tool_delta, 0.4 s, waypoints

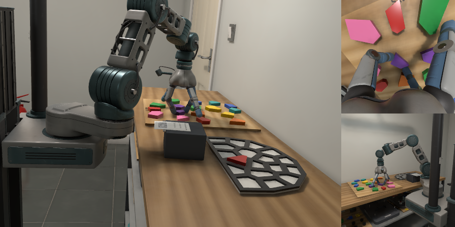R 65 325 1279, 0 100 0, 84 0 55, 38, tips 0 -27 158, 121 0 141, 0 30 157, -121 0 141. Base. Camera 359, 2 26 97, 100 -9 0

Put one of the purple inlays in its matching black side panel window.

R500500497499501501485t500503499i495500504m500496498r505500504 B500500500
